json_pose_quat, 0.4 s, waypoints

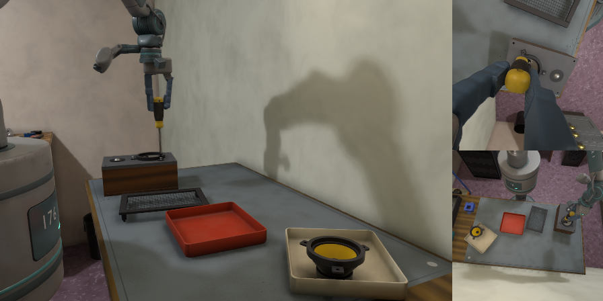R 349 484 1062, -1 1 -100, -100 -9 1, 29. Base. Camera 365 -644 1140, 18 96 -19, 98 -19 -2
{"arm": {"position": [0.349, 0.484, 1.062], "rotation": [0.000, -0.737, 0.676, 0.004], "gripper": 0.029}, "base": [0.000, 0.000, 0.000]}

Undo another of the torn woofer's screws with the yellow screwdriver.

{"arm": {"position": [0.352, 0.469, 1.062], "rotation": [0.000, -0.960, 0.279, 0.007], "gripper": 0.000}}
